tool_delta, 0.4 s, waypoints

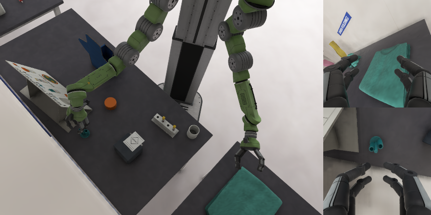R -329 1220 495, -14 95 -28, 88 0 -47, 28, tips 18 -22 146, 18 22 147, -18 22 147, -18 -22 146. L 543 1197 298, -13 21 -97, -75 62 24, 89, tips 18 53 146, 18 -52 147, -18 -52 147, -18 52 147. Base. Camera 1372, 8 89 46, 100 -9 0

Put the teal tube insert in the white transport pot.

R500500500500500500501t500500500i500500500m500500500r500499500 L482583445452530489501t500501500i500500500m500500500r500500500
